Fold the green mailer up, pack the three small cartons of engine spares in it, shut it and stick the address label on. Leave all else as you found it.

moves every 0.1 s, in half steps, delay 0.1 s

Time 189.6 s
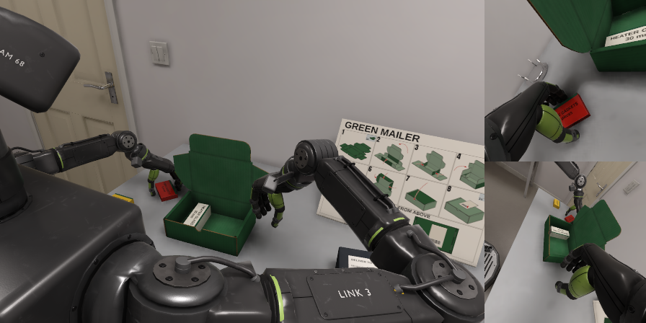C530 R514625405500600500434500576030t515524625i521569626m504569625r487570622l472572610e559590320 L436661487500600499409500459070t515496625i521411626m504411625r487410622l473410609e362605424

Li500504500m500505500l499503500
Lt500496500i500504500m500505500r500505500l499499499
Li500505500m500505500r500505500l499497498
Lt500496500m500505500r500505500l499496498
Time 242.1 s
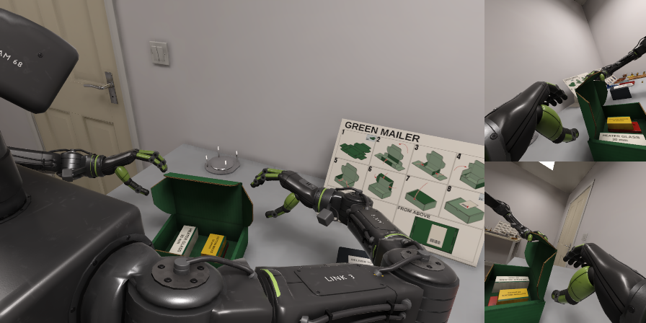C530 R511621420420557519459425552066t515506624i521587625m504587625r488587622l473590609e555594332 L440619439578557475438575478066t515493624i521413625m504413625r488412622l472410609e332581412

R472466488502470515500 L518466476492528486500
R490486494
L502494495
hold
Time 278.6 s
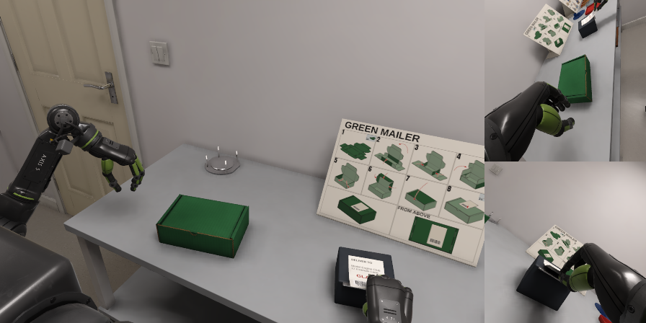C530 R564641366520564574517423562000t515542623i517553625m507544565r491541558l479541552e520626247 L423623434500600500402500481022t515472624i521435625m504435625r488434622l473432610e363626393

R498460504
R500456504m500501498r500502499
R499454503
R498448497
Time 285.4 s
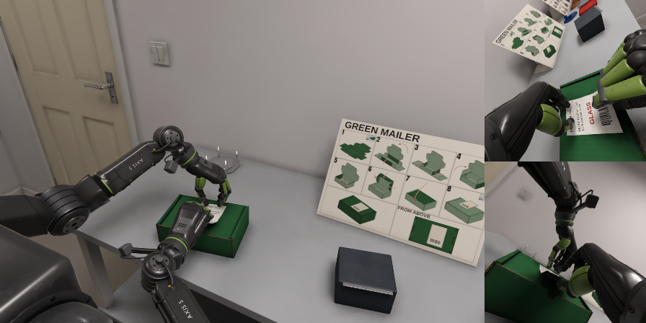C530 R471641425528559576520419555011t515527624i516563625m507544570r490541562l479540556e497645311 L479643444500600500400500498022t515472624i521435625m504435625r488434622l473432610e400614398

Rm499500502r500500502l500500502 L499508498
Rt500499500m499500502 L499508498
Rt500501500m500500502 L501508497
Rt500503500i499501500m500500502r500500502l500500501 L501510497
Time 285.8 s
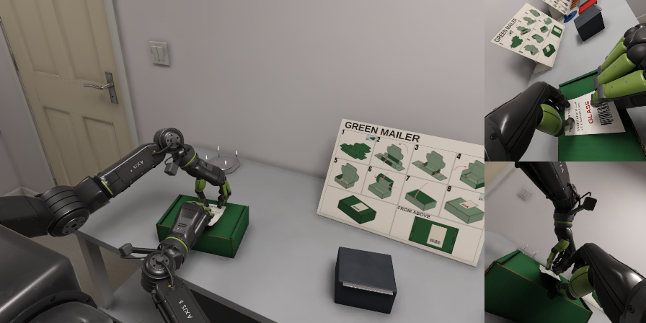C530 R471641424528559576520419555013t515525624i516563625m506544572r490541564l478540558e497645311 L479645444500600500400500498022t515472624i521435625m504435625r488434622l473432610e400614398

R499498498t501504500m500500502r500500502 L498510497
Rt501504500r500499501 L498512497t500499500m500499500
Rr500499501
Rt500502500 L499514498m500499500
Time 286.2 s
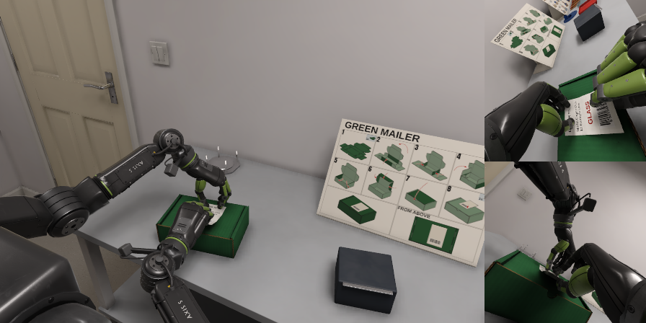C530 R471641424528559576520419555010t515529624i515564625m506543574r490541566l478540559e497645311 L479645444501600500400501498022t515472624i521435625m504435625r488434622l473432610e400614398

Rt500502500
Rl501499501 Lm500499501
hold
Lt500498500
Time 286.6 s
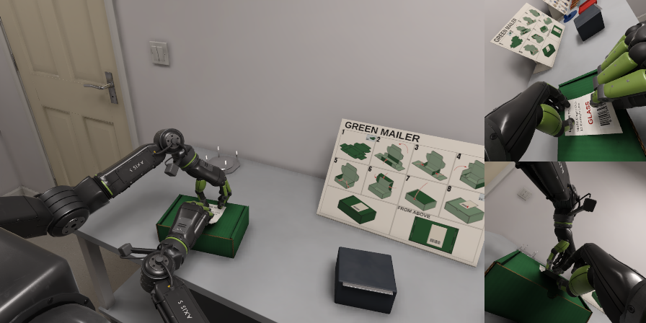C530 R471641424528559576520419555008t515531624i515564625m506543574r490540566l479539560e497645311 L479645444500600500400500498022t515472624i521435625m504435625r488434622l473432610e400614398

Lm500498501
R501496493500498500500
R501492481500496500500
R501490469500494500500 L498512497
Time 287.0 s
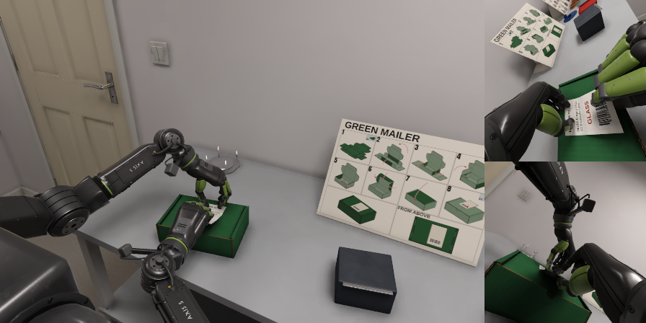C530 R471640423527559576519419556008t516531625i515564625m506543574r490540566l479539560e498645310 L479645444500600500400500498022t516472625i521435625m504435625r488434622l473432610e400614398

R496486461498492501500t499500500e526500476
R490482455497494502500e523500476 Lt496498500
R489478453497498502500e513502479 L496512500m499498501
R489482460496500500500t499500499 Lt495500500
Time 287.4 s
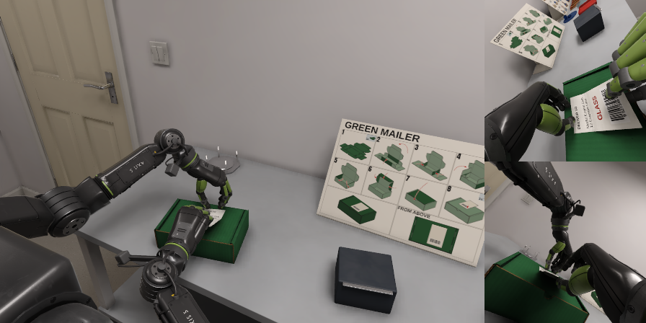C530 R470637415523560576518420557008t515531625i515564625m506543574r490540566l479539560e502645305 L479645443500600500400500498020t516469624i521435625m504434625r488434622l473432610e400614398

R493492479496500500500 L496510500t497502500
hold
L497512502m500499501
R500498500 L496514500t498503500
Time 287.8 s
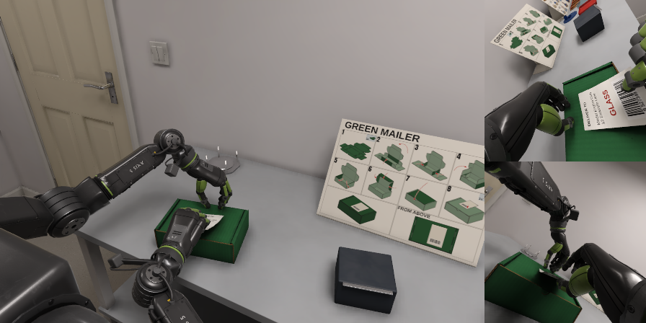C530 R469637412523562575518421559009t515530624i515564625m506543574r490540566l479539560e502646304 L479645443501600500400501498020t515470624i521435625m504435625r488434622l473432610e400615398

hold
L496512500
Rt499502500i500498500 Lt498503500
R503488501490500503500t500504500i501496500 Lm500498501
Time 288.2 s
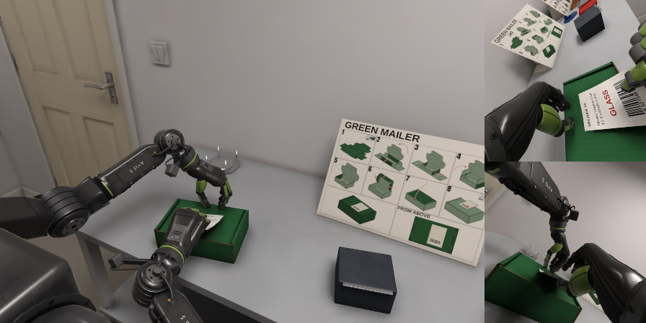C530 R469637412523562575518421559009t515530624i515564625m506543574r490540566l479539560e502646304 L479645443501600500400501498020t515471624i521435625m504435625r488434622l473432610e400615398

R505478502477500508500i500496500 L494514501t497503501
R509480516471500510500t500504500i500496500 Lt498503501
R512492533468498509500t500503500i500496500 Lt499501500m500499500
R515508551468498509500t500503500i500496500 Lt500496499i500503499m500501500
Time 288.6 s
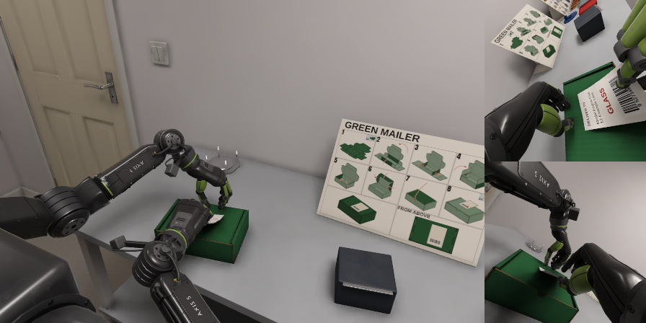C530 R472634415518577562523436573001t515535624i516559625m506544574r490540566l479539560e503642313 L479645443501600500400501498021t515471624i521435625m504435625r488434622l473432610e400614398

R517522562470500508500t500503500i500496500 Lt501493498i500505499m500502499
R515536556478500506500t500503500i500496500e498476545 Lt501491498m500503500
R511544540486500503500t500498500i500496500 L495512498t500490498i499504499
R506532519i500495500 Lt500494498
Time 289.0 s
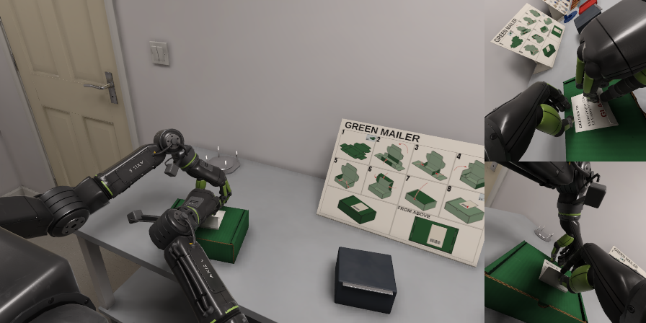C530 R475641427514587548525450583000t515542623i516559627m506544574r490540566l479539560e502637323 L479645444501600500400501498010t516464622i521440624m504437624r488434622l473432610e400614398

R502520503497500502500t500499501i501493498r500500499l500500499 Lt499508502i500494501m500497501
R500512496t500502500i502486495m500500498r500500497l500500498 L495512498i500492502m500495502
Ri502488496m500500497l500500497 Lt499509503i501490503
Rt501505499i503485495m500500497r500500497 Lt499509503i501491503m500494503
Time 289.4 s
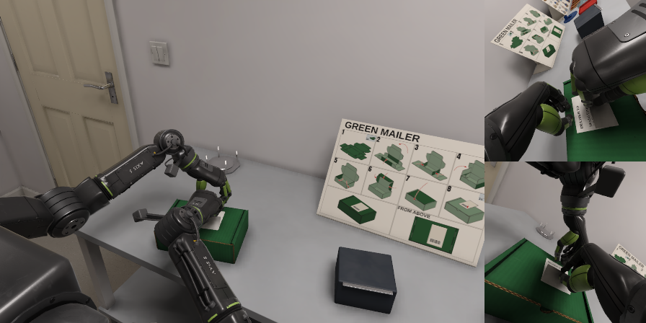C530 R475643428514587547525451584000t515543623i515560627m506544573r490540565l479539559e502637323 L479645444501600500400501498012t516465622i521439624m504438624r488434622l473432610e400615398

Rm500500497r500500497l501500497 Lt499509502i501491502m500494502
Rt500505499m500500497r500500497 Lt499510502i500491502m500495502
R498506497t500505499i502483495m500500497r500500497l501501498 Lt498510502m500498501
Rt500506498i502483494m500500497r500500497l500501498 Lt498510502i500492502m500502500
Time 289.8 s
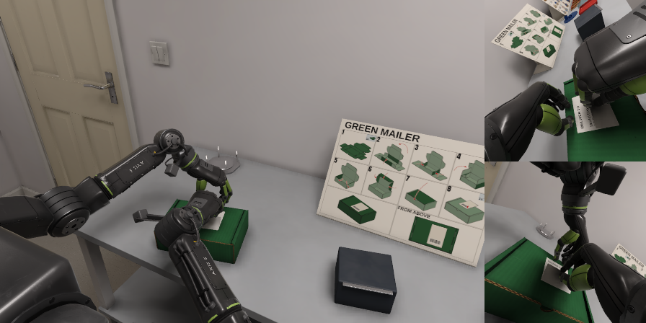C530 R475643428514587547525452584000t516544623i516558627m506544569r490540561l479539555e502637323 L479645444501600500400501498019t516468624i521436625m504432626r488434622l473432610e400614398

Rt500506498i502483494m500500497l500501498 Lt498511502i500492502m500502499
R500504496t501507497i503483494m500500497r500501498l500501498 Lm500503499
R500502491t501506498i502488496m500500497l500501498 Li500492501m500501499
R496502484t501507497i502487495r499501498 L496514498t498510502
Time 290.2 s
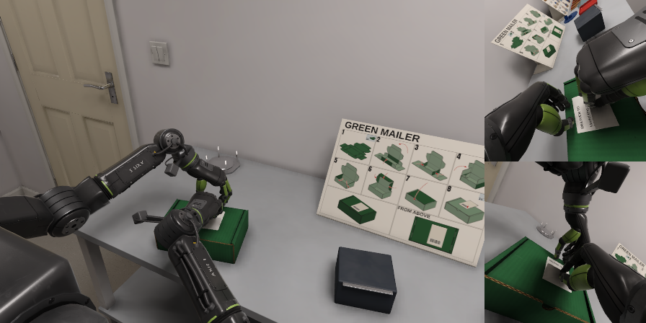C530 R475644427514588546525452584000t515544623i517554626m506544565r491541558l479540553e502638322 L479645444501600500400501498021t515471624i521435626m504435625r488434622l473432610e400614398

R494502478m500501498r499501498l500501499
R493502476l500501499 Lt498510501
R491502475r500501499 L492514498i500498501
R491504475r500502499 Li500499501
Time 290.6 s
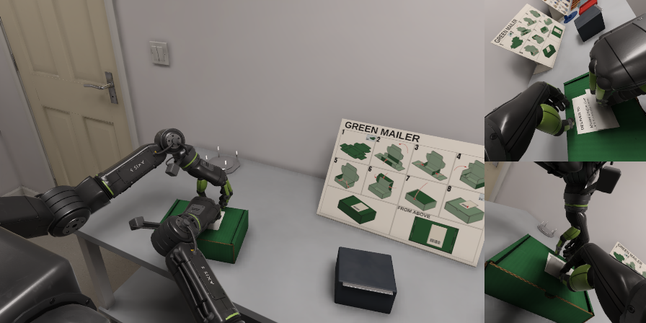C530 R474645423514587547525452584000t515543623i516552625m506545563r490541557l478542551e502639319 L480645444501600500400501498025t515472625i521430626m504434625r488434622l473432610e401614398

R492506474t501507498i502490496m500500499l500500499 Li501501500
R493504476t500501500i501496499l501500500 Lt500503500i501502500
R496502484t500500499m500500502r500500502l500499502 Lt500501500i501503499
Ri501496499m500499503r500499503l501499503 Li500504499
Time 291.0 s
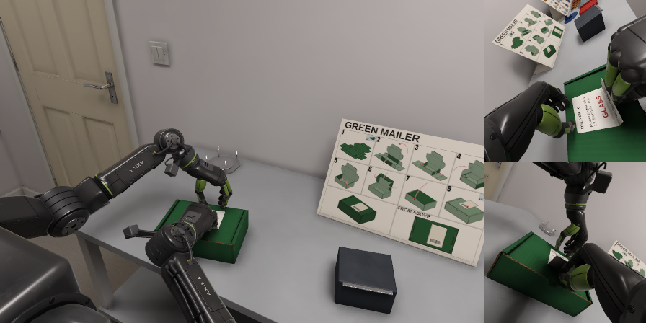C530 R472646418514587547525451584000t515543623i517554626m506545563r490543556l478542551e502641315 L479645444501600500400501498031t514478625i521429626m504434625r488434622l473432610e400614398

R499500498m500499504r500499503 Lt500499500i500505499
Rr500499502l501499502 Lt500498500i500505499
R499500498m500500502 Lt501498500
R496492489499498498500 Lt501497501i499504500
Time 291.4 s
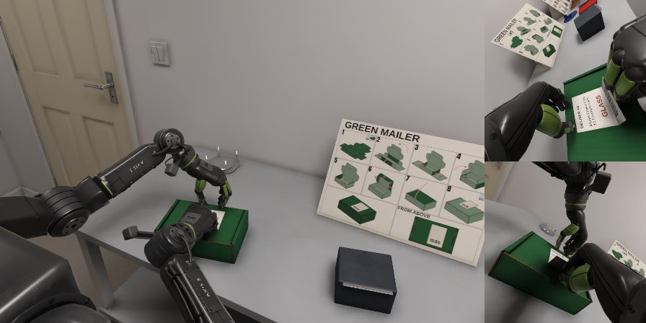C530 R472646417514587547525451584000t515542622i517553626m506544567r490542560l479540554e502642315 L479645444500600500400500498027t514476625i522434625m504434625r488434622l473432610e400614398

R493482476499496498500r500500501 Lt501497500i499501500
R495468475t500501500 Lt501496500
R496460481500498500500 Li500499500
R498450492500498500500 Lt501496500
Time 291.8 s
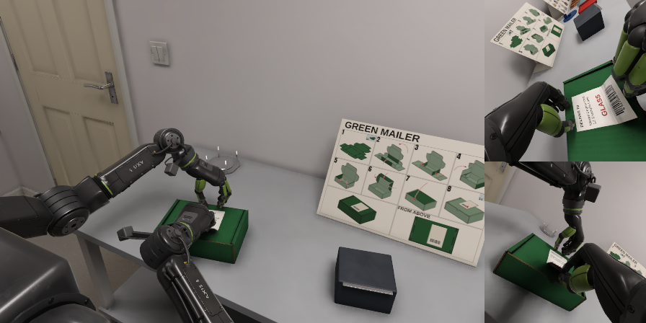C530 R471640413513588547523452584000t515541623i517553626m506544568r490542560l479540554e503641314 L478645444500600500400500498024t515474625i521436625m504434625r488434622l473432610e400614398

R500446500e507482528 Lt501496500
R501462502 Lt501495500
R500482500 L501512497
Lt501495499
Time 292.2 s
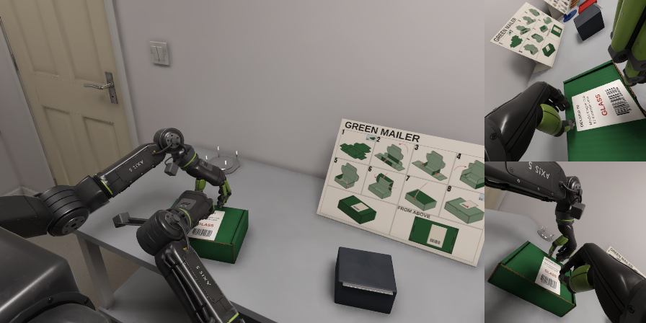C530 R471633413513588547523452585000t515541623i517553626m506544568r490542561l479540555e504639318 L478645444500600500400500498024t515474625i521435625m504434625r488434622l473432610e400614398

Lt501494499
R500500500
R505508520
R510518542t500502500 Lt501493498
R514522554
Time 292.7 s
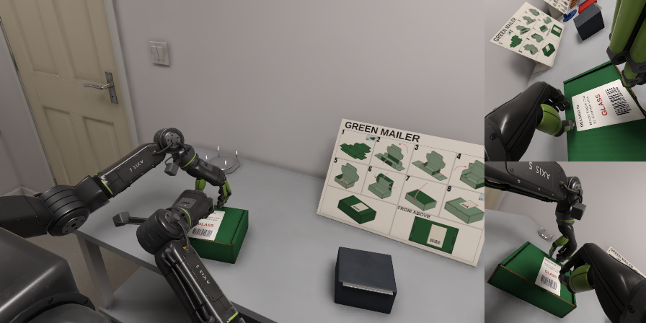C530 R471633415513588546523452585000t515541623i517553626m506544568r490542561l479540555e504639319 L478645444500600500400500498024t515474625i521435625m504434625r488434622l473432610e400614398

R514524552 Lt501492498
R510524542 Li500499500
R510522534
R509522527 Lt500497500i500497501
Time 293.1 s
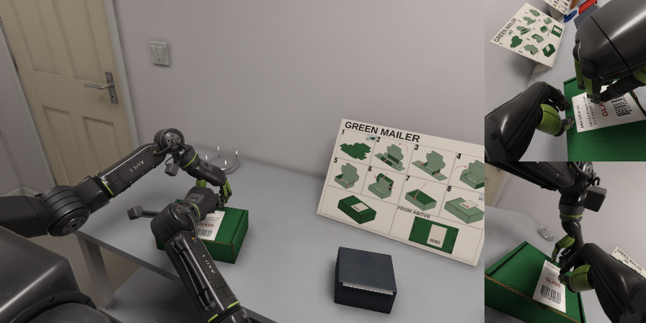C530 R474639426513588546523452585000t515541623i517553626m506544568r490542561l479540555e502637323 L479645444500600500400500498018t516469624i521437625m504435625r488434622l473432610e400614398

R507522524 Lt500498500m500500501
R503514514 Lt500499500i500497501
hold
Lt499500500i500496501
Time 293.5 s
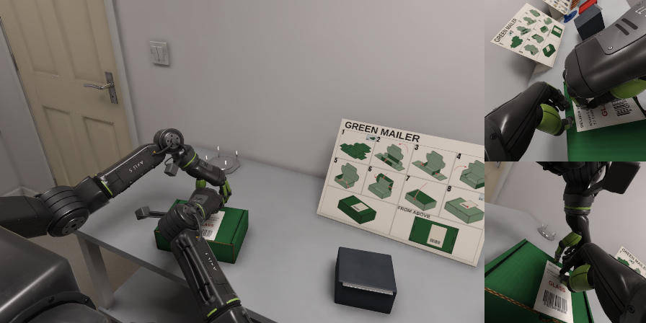C530 R475643431513588546523452585000t515541623i517553626m506544568r490542561l479540555e501637324 L479645444501600500400501498018t516469624i521436625m504434625r488434622l473432610e400614398

Lt499501500
L498512497
R502502499 Lt499502500i501495501
R502506499t500502499
R502508499 Lt499503501i501494501
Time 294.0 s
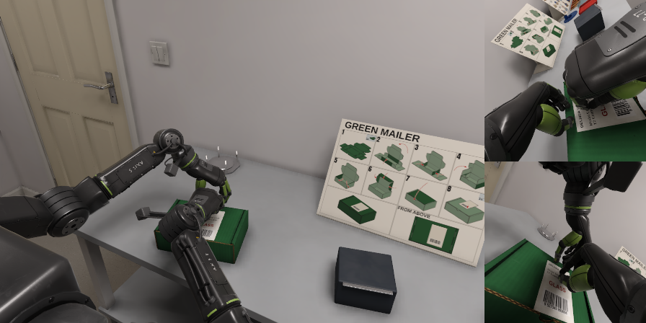C530 R476644431513588547523452585000t515541623i517553626m506544568r490542561l479540555e501637324 L479645444501600500400501498019t516469624i521436625m504434626r488434622l473432610e400614398

R499508498
R499508498 Lt498504501
R499508498 Lm500500499
Rt501504499i501493497m500500501 Lt498505501
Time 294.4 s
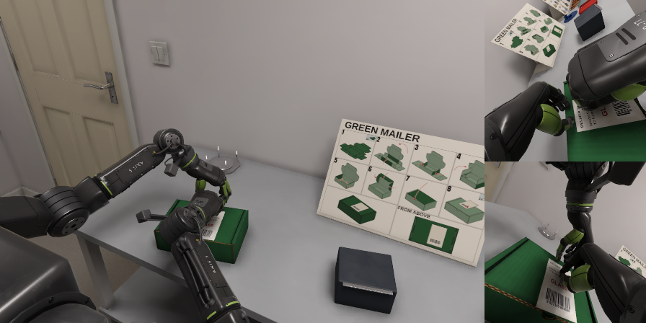C530 R475645431513587547523451584000t515542623i517553626m506544568r490542561l479540555e501637324 L479645444501600500400501498019t516469624i521435625m504434626r488434622l473432610e400614398

Rt501508498i501489496m500500499r500500499l500501499
R499506494m500500497r500501497l500501498 Lt498506502i500495502
R497504486t501507497i502489496 L498514497
R494504478t501499500i502495498m500500497r500501497l500501498 Lt498506501
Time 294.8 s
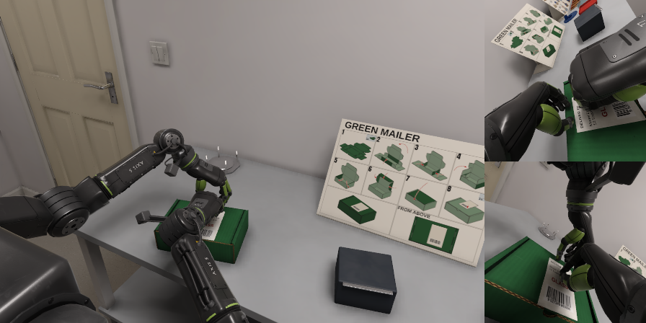C530 R475646430513587547523451584000t515545622i516554626m506544566r490542559l479541553e500638323 L479645444501600500400501498020t515470624i521435626m504434625r488434622l473432610e400614398

R494504473t501497500i501496499m500500499r500500499l500500499 L496514498t499507501i499495501
R493504472i500497499m500500501r500499501l500500501
R493504472t500498500i500495499m500500503r500499502
R493504472t500503499i501491497
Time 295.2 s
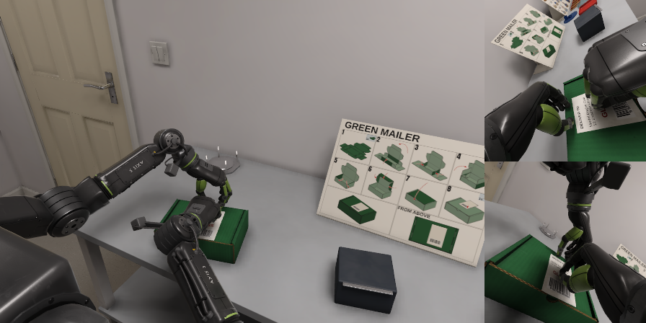C530 R474646424513587547523451584000t515544622i517554626m506544566r490542558l478541553e501640319 L479645444501600500400501498021t514471624i521435626m504434625r488434622l473432610e400614398

R494504473t501505498i502489496m500500499r500501499 Lt500507501
R492506474l500500499
R492504474t500498500i500497499m500500497r500501497l500501498
R496504481t500496501i499498499m500500499r499500499l500500499 Li501495501
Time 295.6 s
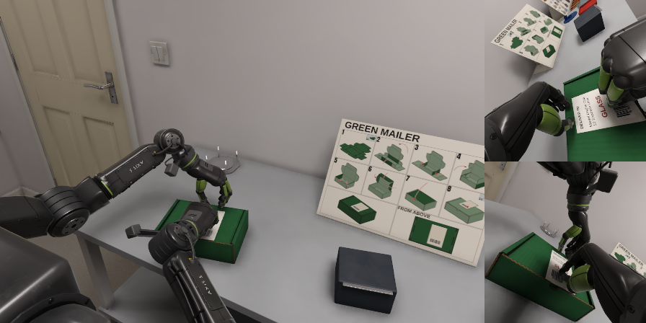C530 R472646420513587547523451584000t515544621i519553626m506544565r490543558l478541553e501642316 L479645444501600500400501498021t514471624i521435626m504434625r488434622l473432610e400614398

Rm500500501r500499501l501500501 Li501495500
Rt500497501m500500503r500499503l501499502
R499502498t500501499i501492497 Lt500507501
R501500497t501503498i502490496m500501500r500501500l500500499
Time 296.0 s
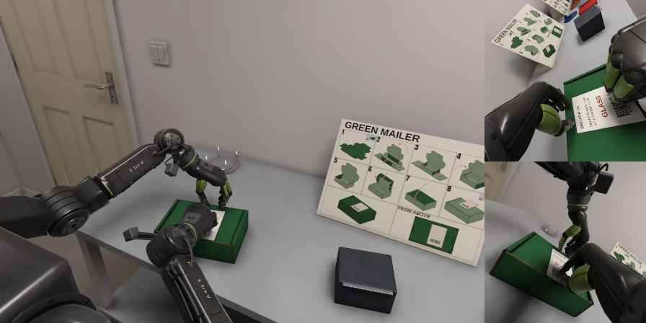C530 R472646418513587547523451584000t515544621i517554626m506544567r490542559l479541554e501642314 L479645444501600500400501498023t515471624i521432625m504434625r488434622l473432610e400614398

R508468493498498501500m500501498r500501498
R518428487496494500500t501500500i500496499m500500497 L495510498t500507501i500499501
R553420484490482499500t500495501i499503501m500499500r500499500 L495484498i500500501
R589436479484472500500t499481503i498517503m500499505r500498504l500500502e606438493 L492450498t500512500i500495500m500495500r500495500l500495500
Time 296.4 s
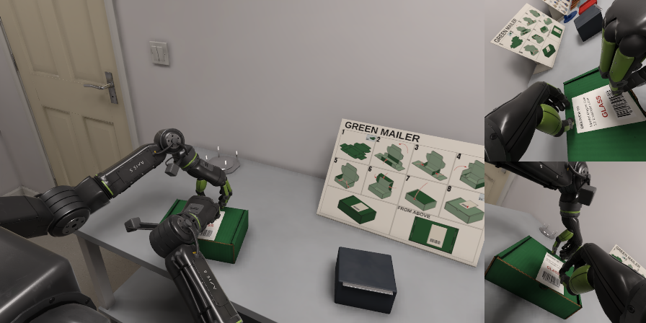C530 R477636416510589544517455588000t515541621i518553626m506544564r490542558l478541552e508638316 L478644444500600500400500498028t515476625i521431626m504434625r488434622l473432610e400614398

R611446476480466502500t499470502i498530502m500501507r500499504l501498506 L472426495t500514499i499487499m500485500r500485500l500487500
R616446473479464503500t500472501i498528500m500500506r500497505l500499504 L439426493t500509499i500489499l500487500
R617446475479462503500t500483500i498516498m500500505 L409438494t500504500l500490499
R612446478480464502500t500494500r500499503l500500502 L391448495
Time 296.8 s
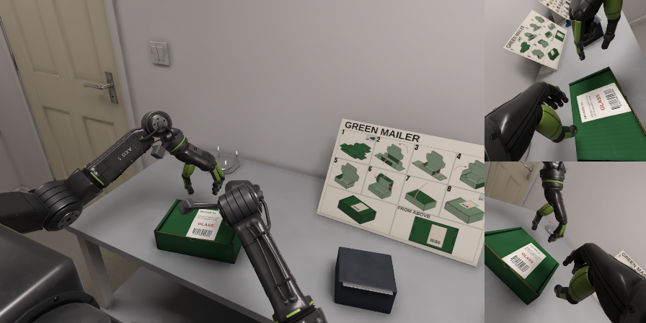C530 R499626411501595532497468595034t515514623i516580627m506544571r490540563l478540557e527625312 L470631443500600501400500498052t515487624i521420625m504421625r488421622l473419610e395613401

R573462486488476502500i499500499l501499503 L384454494
R527482494t500501501m500500501 L382454495
R501496497i500499500r500501501 L385454496e435500503
Rt500502501r500501501 L389456494
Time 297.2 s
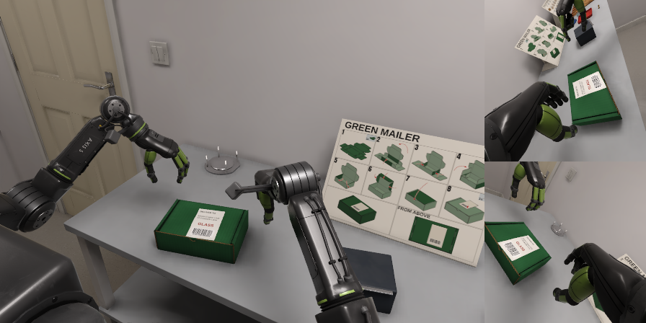C530 R512620408495597525483475595037t514511624i515582626m506544574r490540565l479539559e537613308 L442620443500600501400500498052t515487625i521420625m504419625r488419622l473417609e375615403

Ri500499500 L425468494
Rt500501500 L469486497
Rt501501500
hold
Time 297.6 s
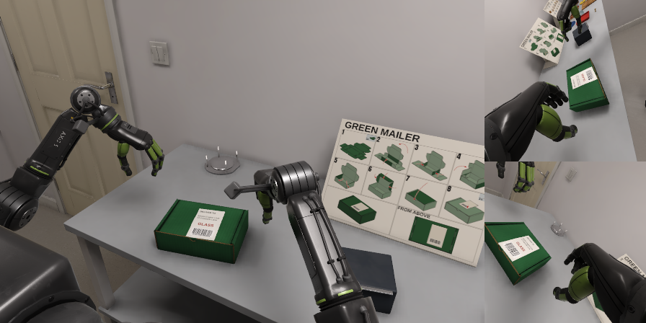C530 R512620408495597525484475595035t515513624i515581626m506544574r490540566l479539560e537613308 L433616442500600500400500498052t515487625i521420625m504419625r488419622l473417609e369614403

hold
hold
R496498498
R495498496
hold
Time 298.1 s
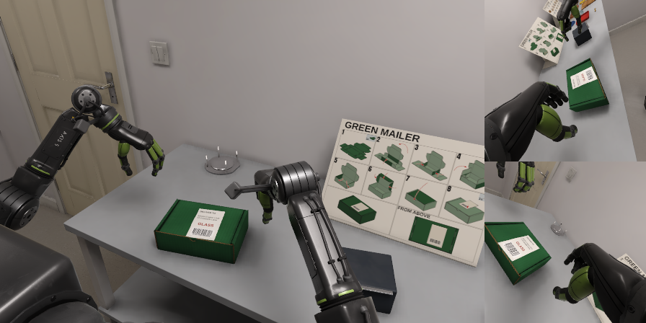C530 R511620408495597525484475595035t515513624i515581626m506544574r490540566l479539560e537613308 L433616442500600500400500498052t515487625i521420625m504419625r488419622l473417609e369614403

hold
L527520482501502502500
L555544467499502503500
L570554460500502504500
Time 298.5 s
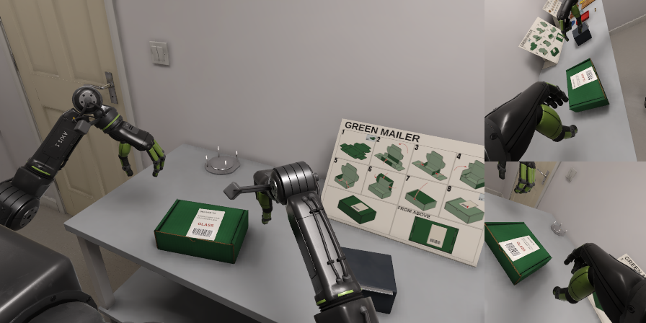C530 R511620408495597525484475595035t515513624i515581626m506544574r490540566l479539560e537613308 L437620440499600500400499499052t515487625i521420625m504419625r488419622l473417609e371617401

L568552461500504504500
L566550462499504503500
L561552465499502503500
L549552472
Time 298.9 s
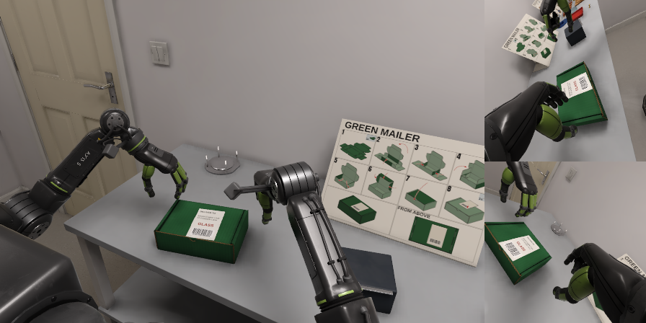C530 R511620408495597525484475595035t515513624i515581626m506544574r490540566l479539560e537613308 L450630433496600500400496501052t515487625i521420625m504419625r488419622l473417609e377621399

L533550481501500502500
L519544489
L510534494
L502520496
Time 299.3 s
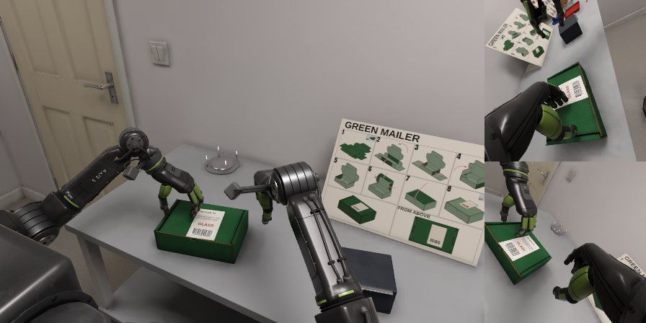C530 R511620408495597525484475595035t515513624i515581626m506544574r490540566l479539560e537613308 L458641429494600500400494501052t515487625i521420625m504419625r488419622l473417609e381625395

hold
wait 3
L499498498
L499500498
L499504498
